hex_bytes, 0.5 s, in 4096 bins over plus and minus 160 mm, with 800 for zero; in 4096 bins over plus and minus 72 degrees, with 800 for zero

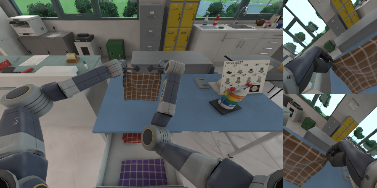R 129 378 591, -1 91 42, 0 -42 91, 0, tips 18 51 120, 24 58 126, 4 50 123, -13 49 122, -28 51 109. L -108 376 591, 0 91 42, 0 42 -91, 0, tips 17 -49 121, 21 -59 127, 5 -51 124, -13 -50 121, -28 -51 110. Base. Head 0 44. Camera 1478, 0 70 72, 100 0 0

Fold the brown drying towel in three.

800800800800800800FFF800800800800800800800800800800800800800800800800800800800800800FFF800800800800800800800800800800800800800800800800800800800800
